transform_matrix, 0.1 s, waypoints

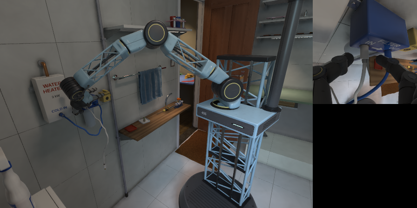R 722 -539 1112, -27 -73 -62, -84 -14 53, 44, tips 0 -35 176, 30 124 158, 0 32 178, -30 123 158. Base. Camera 914 478 1467, -55 -75 -36, -80 60 -4
matrix: 0.476 -0.835 -0.275 0.722 -0.667 -0.140 -0.732 -0.539 0.573 0.532 -0.624 1.112; gripper: 0.044; thumb: 0.000 -0.035 0.176; index: 0.030 0.124 0.158; middle: 0.000 0.032 0.178; ring: -0.030 0.123 0.158
base: 0.000 0.000 0.000

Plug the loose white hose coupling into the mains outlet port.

matrix: 0.477 -0.835 -0.273 0.727 -0.664 -0.140 -0.734 -0.528 0.575 0.532 -0.622 1.124; gripper: 0.043; thumb: 0.000 -0.035 0.175; index: 0.030 0.125 0.157; ring: -0.030 0.124 0.158
base: 0.000 0.000 -0.001
